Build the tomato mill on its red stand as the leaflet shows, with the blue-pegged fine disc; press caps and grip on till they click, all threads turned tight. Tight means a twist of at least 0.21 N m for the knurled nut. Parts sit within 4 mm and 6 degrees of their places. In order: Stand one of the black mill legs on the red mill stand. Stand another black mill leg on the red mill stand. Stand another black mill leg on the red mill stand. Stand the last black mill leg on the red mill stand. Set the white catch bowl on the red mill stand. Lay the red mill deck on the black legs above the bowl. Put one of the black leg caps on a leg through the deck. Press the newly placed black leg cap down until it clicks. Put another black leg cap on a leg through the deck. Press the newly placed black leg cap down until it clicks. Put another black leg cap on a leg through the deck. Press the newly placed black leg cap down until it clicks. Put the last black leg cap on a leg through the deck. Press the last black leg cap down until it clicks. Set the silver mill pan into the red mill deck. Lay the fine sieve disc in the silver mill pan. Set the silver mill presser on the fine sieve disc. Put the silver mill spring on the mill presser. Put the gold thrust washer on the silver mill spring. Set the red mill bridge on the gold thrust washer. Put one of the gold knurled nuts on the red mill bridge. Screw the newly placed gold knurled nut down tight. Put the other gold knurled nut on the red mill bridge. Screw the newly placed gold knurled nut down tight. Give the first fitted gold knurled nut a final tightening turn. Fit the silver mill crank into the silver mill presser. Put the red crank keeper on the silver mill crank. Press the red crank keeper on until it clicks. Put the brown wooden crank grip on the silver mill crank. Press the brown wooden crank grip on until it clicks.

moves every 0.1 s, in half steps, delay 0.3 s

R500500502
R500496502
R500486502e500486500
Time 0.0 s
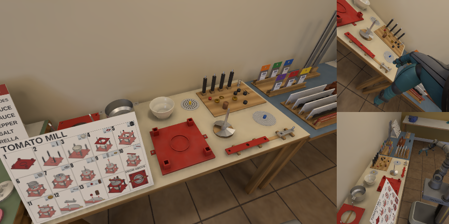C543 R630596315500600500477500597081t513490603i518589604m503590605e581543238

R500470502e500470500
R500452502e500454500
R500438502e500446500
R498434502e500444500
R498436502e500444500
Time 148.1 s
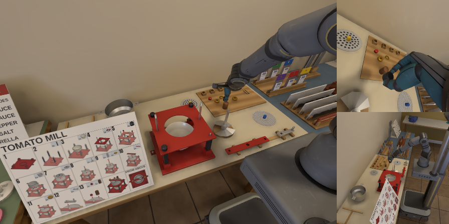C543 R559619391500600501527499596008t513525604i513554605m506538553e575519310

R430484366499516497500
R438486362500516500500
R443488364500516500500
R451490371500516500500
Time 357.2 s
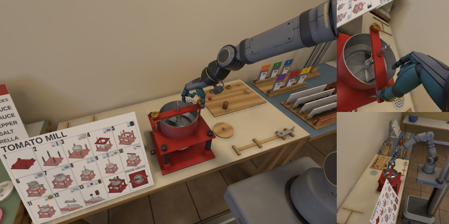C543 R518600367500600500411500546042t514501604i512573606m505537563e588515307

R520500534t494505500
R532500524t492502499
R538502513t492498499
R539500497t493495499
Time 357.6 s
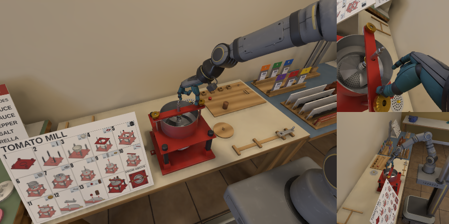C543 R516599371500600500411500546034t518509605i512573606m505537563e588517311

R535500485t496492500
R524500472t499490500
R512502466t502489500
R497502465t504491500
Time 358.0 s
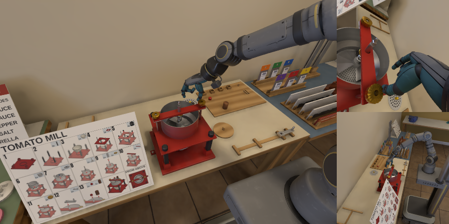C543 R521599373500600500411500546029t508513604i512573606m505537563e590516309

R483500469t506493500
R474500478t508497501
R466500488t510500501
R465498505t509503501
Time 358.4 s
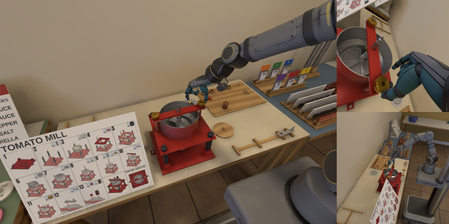C543 R523600369500600501411500546041t505502603i512573606m505537563e591515306

R470498519t507507501
R479498529t503509501
R492500535t500510501
R507500534t498508500
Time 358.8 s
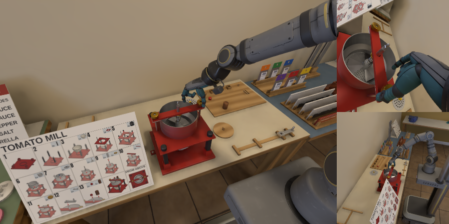C543 R518600367500600500411500545046t515496604i512573606m505537563e588515307

R520500533t495506500
R530500523t493503500
R536502512t491499500
R539502499t491495500
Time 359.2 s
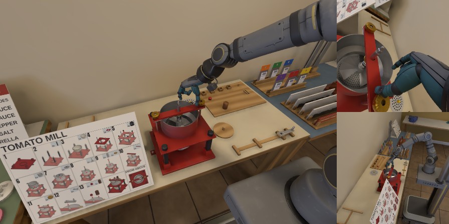C543 R516599371500600500411500546035t521507605i512573606m505537563e588517311

R535502485t492492499
R524502472t495489499
R512502464t499488500
R498500463t502489500
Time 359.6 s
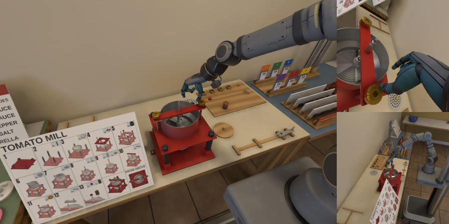C543 R521599373500600500411500546028t512515604i512573606m505537563e590516310

R484500467t505491500
R474500476t508495500
R466500488t509499501
R465500503t509503501
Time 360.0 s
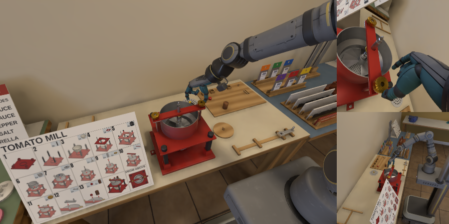C543 R523600369500600501411500546041t505502603i512573606m505537563e591515306

R469500517t507506501
R479498529t504508501
R490500535t501509501
R507500536t499510501
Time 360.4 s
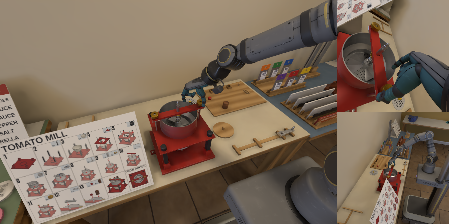C543 R518600367500600500411500546046t514496604i512573606m505537563e588515307

R518500534t495509500
R531500526t492506500
R538500513t490502500
R539502497t490497500
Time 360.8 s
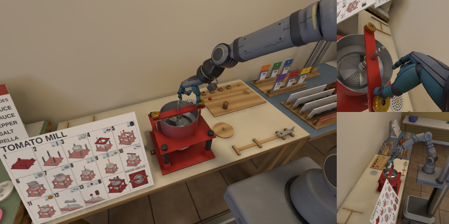C543 R516599371500600500411500546037t522506604i512573606m505537563e588517311

R536502483t492494499
R524502472t496491499
R512502466t499489500
R497500465t502489500
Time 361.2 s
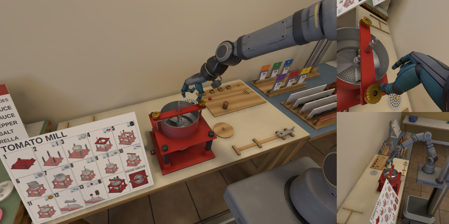C543 R521599373500600500411500546027t512516604i512573606m505537563e590516310

R484500467t505491500
R474500476t508494501
R465500484t510499501
R466500482t511503501
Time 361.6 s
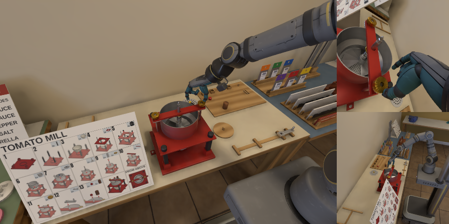C543 R523599369500600501411500546038t504504603i512573606m505537563e591515306

R477500481t508507501
R504500482t504507500
R531500490t499504501
R546500508t497502501
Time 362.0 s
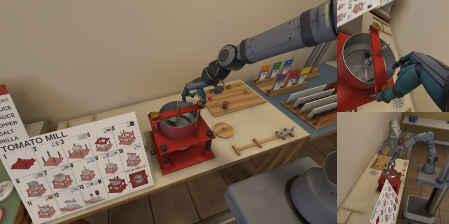C543 R518600366500600500411500546043t515500604i512573606m505537563e588514306

R546500525t496501500
R533500526
hold
hold
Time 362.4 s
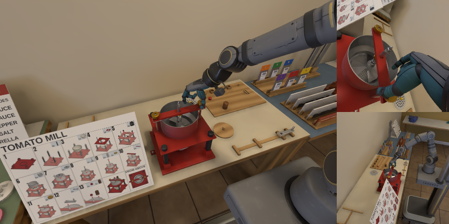C543 R522600365500600501411500546038t514505605i512573606m505537563e591514304

hold
hold
R486500497
R470500494
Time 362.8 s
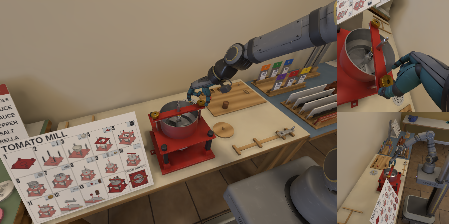C543 R525600367500600500411500546037t513506604i512573606m505537563e592514304

R460500494
R458498498
R463498508
R470498519
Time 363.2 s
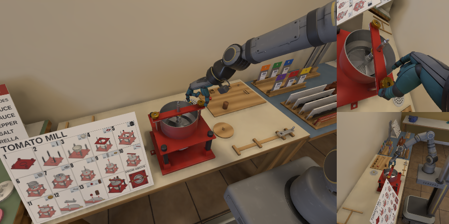C543 R522600367500600500411500546040t512503604i512573606m505537563e590514305

R479498531t499506501
R491500537t498507501
R506500538t496507501
R522500535t494505500
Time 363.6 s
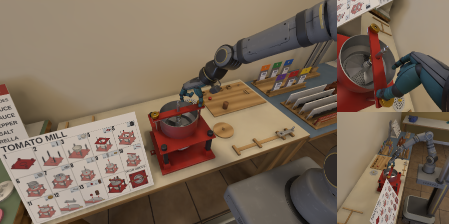C543 R516600368500600500411500546041t516502604i512573606m505537563e588516308

R532500524t492502500
R538500513t492498499
R537500496t494495499
R533500484t496492499
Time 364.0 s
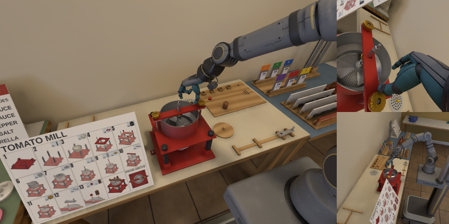C543 R518599373500600500411500546031t515512605i512573606m505537563e588517311

R522500472t499490500
R516500467t502490500
R514502471t504491500
R515502476t506493500
